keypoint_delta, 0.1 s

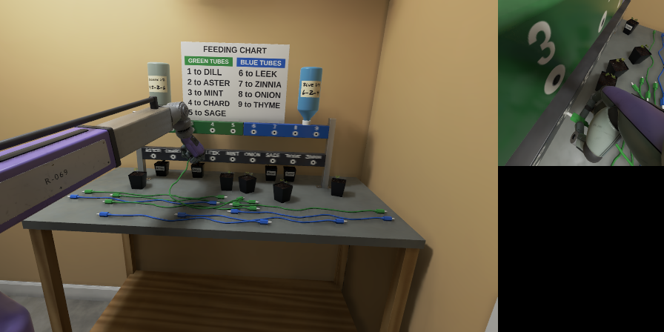R -235 295 1048, -41 84 37, 91 42 4, 0, tips 18 36 105, 19 57 103, 7 32 70, -8 28 66, -17 29 61. Base. Camera 402, 1 28 96, 100 -3 0

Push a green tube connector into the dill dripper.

R499499503497498500505502500t502519485i503483487m500500500r499500497l502501502 B500500500
